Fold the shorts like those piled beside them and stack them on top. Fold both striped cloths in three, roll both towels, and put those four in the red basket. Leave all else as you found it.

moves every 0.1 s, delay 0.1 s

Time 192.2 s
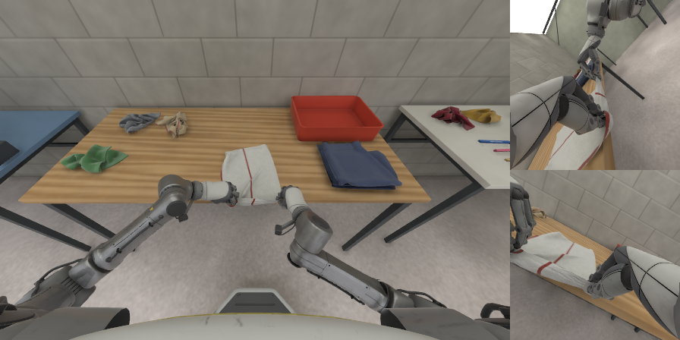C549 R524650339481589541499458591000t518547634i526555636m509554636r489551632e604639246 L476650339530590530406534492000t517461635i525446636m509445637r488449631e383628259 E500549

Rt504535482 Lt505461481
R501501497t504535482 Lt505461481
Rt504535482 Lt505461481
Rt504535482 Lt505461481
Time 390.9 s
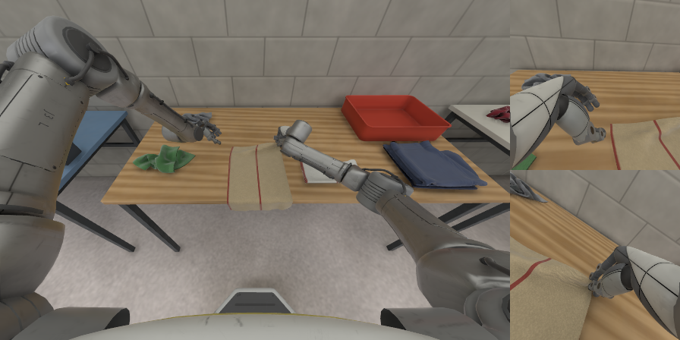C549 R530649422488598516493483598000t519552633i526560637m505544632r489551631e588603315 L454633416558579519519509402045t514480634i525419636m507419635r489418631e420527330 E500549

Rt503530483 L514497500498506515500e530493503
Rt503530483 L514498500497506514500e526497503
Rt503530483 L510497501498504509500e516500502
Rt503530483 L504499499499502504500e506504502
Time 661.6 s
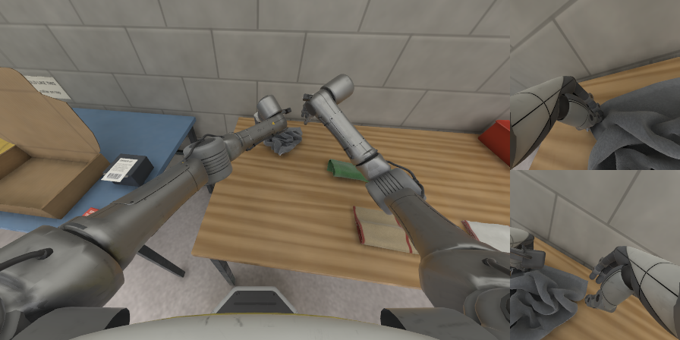C549 R556609421487598515509486599032t515527634i525575636m507575635r489575631e593599314 L511634431510599509533505406000t518452634i525445635m506441635r489449631e469581325 E500549

L497489497504513500500t504468482
L495490499504514499500t504468482
L495490500504514499500t504468482
L496490499504514499500t504468482
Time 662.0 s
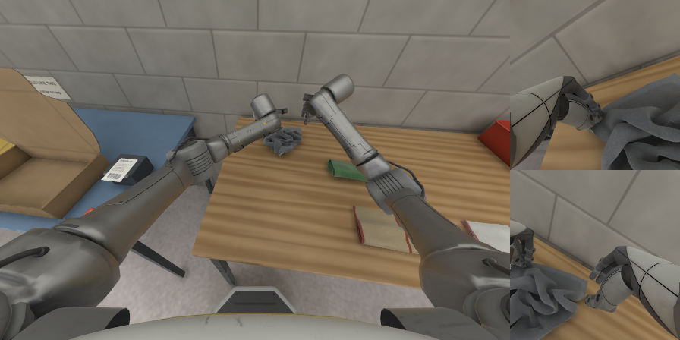C549 R556609421487598515509486599032t515527634i525575636m507575635r489575631e593600314 L510630431511599512516510402000t518452634i525444636m506441635r489449631e457585327 E500549

L497490499504513499500t504468483
Lt504468483
Lt504468483
Lt504468483
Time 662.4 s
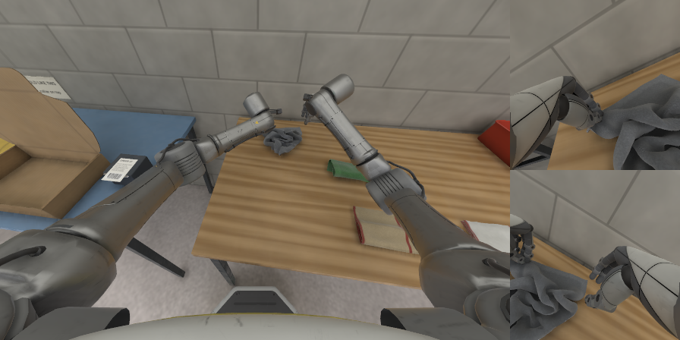C549 R556609421487598515509486599032t515527634i525575636m507575635r489575631e593600314 L510628432514598514502514401000t518451634i525444636m506441635r489449631e449586328 E500549

Lt504468483
Lt504468483
Lt504468483
L498498498t504468483
Lt504468483
Lt504468483
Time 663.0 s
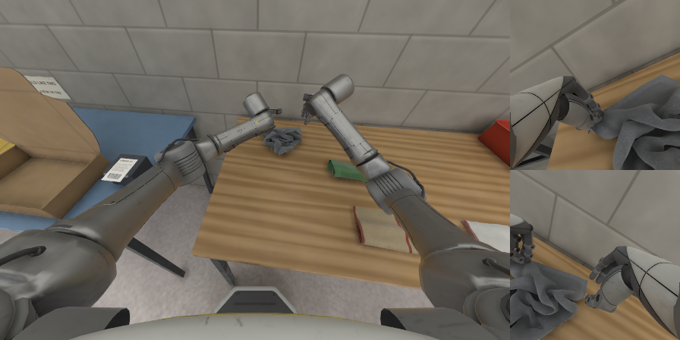C549 R556609421487598515509486599032t515527634i525575636m507575635r489575631e593600314 L510627432514598514502514401000t518451634i525444636m506441635r489449631e449586328 E500549

L499499498t504468483
Lt504468483
R499499499t500501500i500499500m500499500r500499500 Lt504468483
R497506505499499500500 Lt504468483
R495515515496497499500 Lt504468483
R493522521495495499500 Lt504468483
R492523523495495499500 Lt504468483
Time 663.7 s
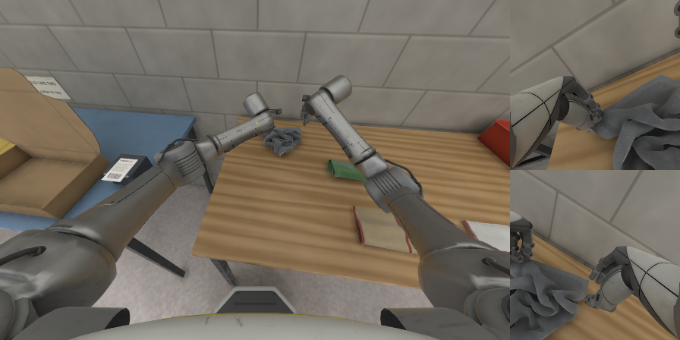C549 R555612424487598512507489599030t515527634i525574636m507574635r489575631e591598316 L510627432514598514502514401000t518451634i525444636m506441635r489449631e448586328 E500549

R493523522495495500500 Lt504468483
R493522522495496500500 Lt504468483
R495520516497497499500 Lt504468483
R496516509 Lt504468483
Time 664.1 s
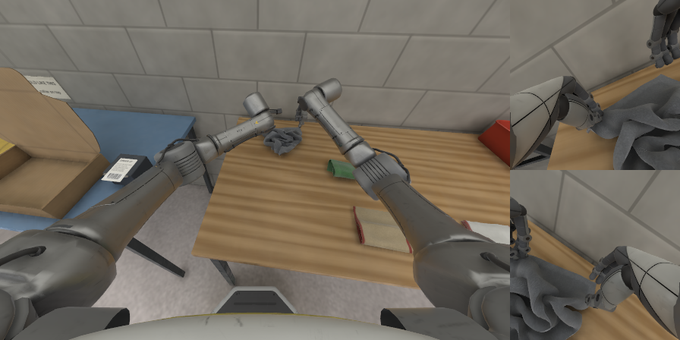C549 R553622433487599503500497600030t515527634i525574636m507574635r489575631e582592323 L510627431514598514502514401000t518451634i525444636m506441635r489449631e448586328 E500549

R497513504 Lt504468483
R498513503 Lt504468483
R498513503 Lt504468483
R498513503 Lt504468483
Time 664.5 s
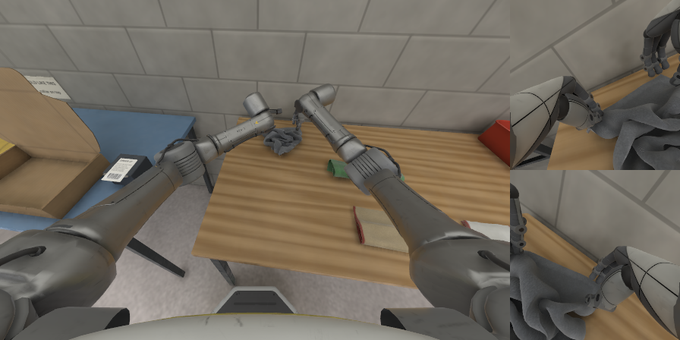C549 R552629437488599501498498600030t515527634i525574636m507574635r489575631e577591324 L510627431514598514502514401000t518451634i525444636m506441635r489449631e448586328 E500549

R498511502 Lt504468483
R499508500 Lt504468483
R499506499 Lt504468483
R499506498 Lt504468483
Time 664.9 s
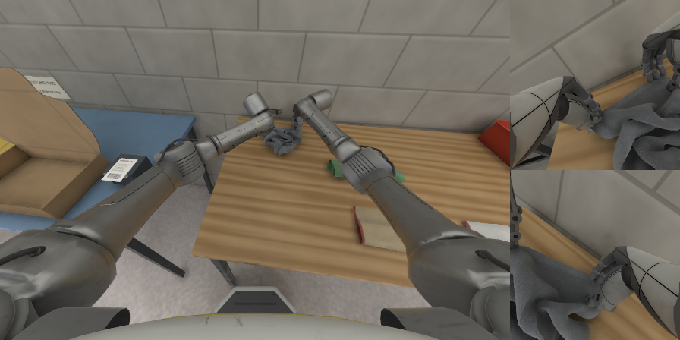C549 R551634438488599502499498600030t515527634i525574636m507574635r489575631e574591325 L510628431514598514502514401000t518451634i525444636m506441635r489449631e448586328 E500549

R499506498 Lt504468483
R499505498 Lt504468483
R499505497 Lt504468483
Rm500500501 Lt504468483
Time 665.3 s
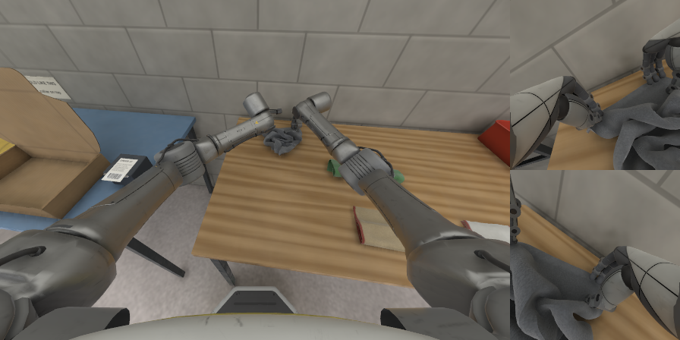C549 R551636439488599502499498600030t515527634i525574636m507574635r489574631e574591325 L510627432514598514502514401000t518451634i525444636m506441635r489449631e448586328 E500549

Lt504468483
Lt504468483
Rt500501500i500499500 Lt504468483
Rt501504500i500495500m500496500r500496500 Lt504468483
Rt501505500r500495500 Lt504468483
Ri500494500m500496500r500495500 Lt504468483
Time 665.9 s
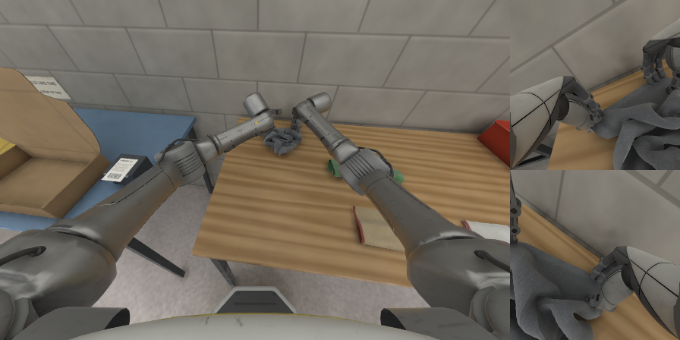C549 R551636439488599502499497600029t515528634i525573636m507573635r489574631e574591325 L510627432514598514502514401000t518451634i525444636m506441635r489449631e449586328 E500549

Rt501505500i500494500m500496501r500495500 Lt504468483
Rt501505500i500494500m500496501r500495500 Lt504468483
Rt501505500i500494500m500496501r500495500 Lt504468483
Rt501506500i500494500m500495501r500495500 Lt504468483
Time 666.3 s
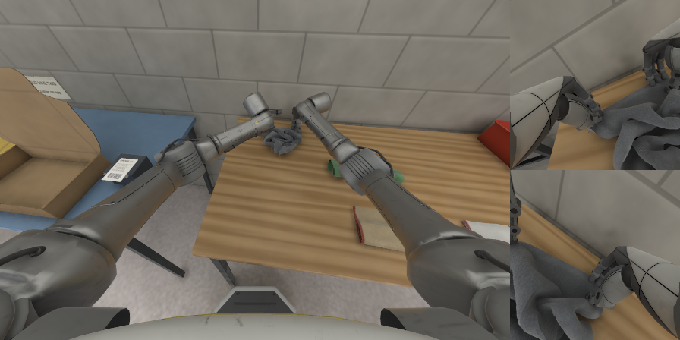C549 R551636439488599502499498600018t515532635i525566636m507568635r489567631e574591325 L510627432514598514502514401000t518451634i525444636m506441635r489449631e449586328 E500549

Ri500493499m500495500r500495500 Lt504468483
R500505498t501507499i500492499m500495500r500495500 Lt504468483
Rt501506499i499493499m500495500r500495500 Lt504468483
Rt500502499i499495499m500495500r500495500 Lt504468483
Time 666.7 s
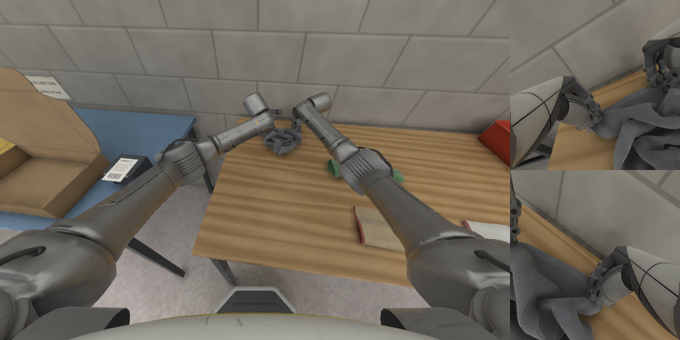C549 R551636439488599502499497600009t516535635i526560636m507562635r489561631e574591325 L510627432514598514502514401000t518451634i525444636m506441635r489449631e449586328 E500549

Ri499499499m500495500r500495500 Lt504468483
Ri499499499m500495500r500495500 Lt504468483
Rm500495500r500495500 Lt504468483
Rt501511497i499493498m499498499r500497500 Lt504468483
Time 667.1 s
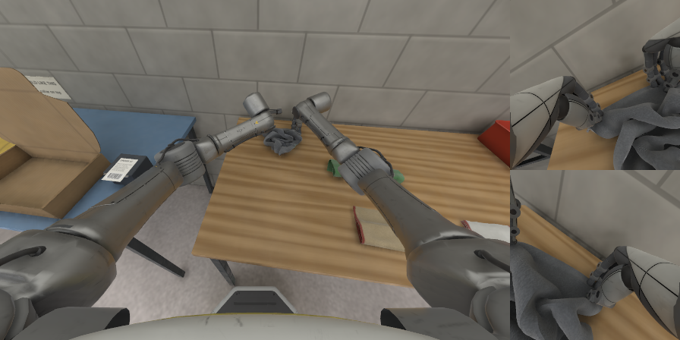C549 R551636439488599503498497600007t516535635i525559636m507557635r489555631e574591325 L510627432514598514502514401000t518451634i525444636m506441635r489449631e449586328 E500549

Rt503524492i497486495m499495497 Lt504468483
Rt504536485i496479491m499492495 Lt504468483
Rt504535484i496480491 Lt504468483
Rt504534484m499492496 Lt504468483
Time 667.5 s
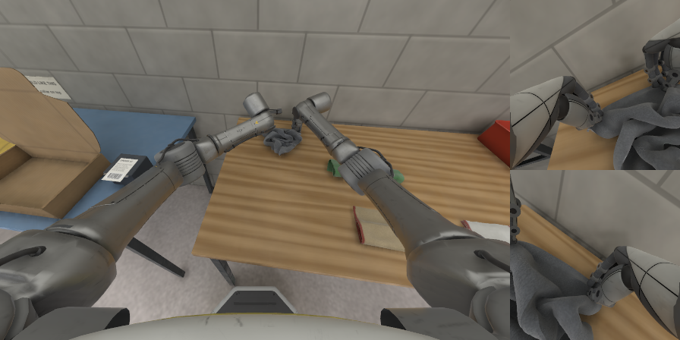C549 R551636439488599502499497600001t517538634i524556635m506555634r489552631e574591325 L510627432514598514502514401000t518451634i525444636m506441635r489449631e449586328 E500549

Rt504534484i497479490m499491496 Lt504468483
Rt504533484 Lt504468483
Rt504531485 Lt504468483
Rt504532485 Lt504468483
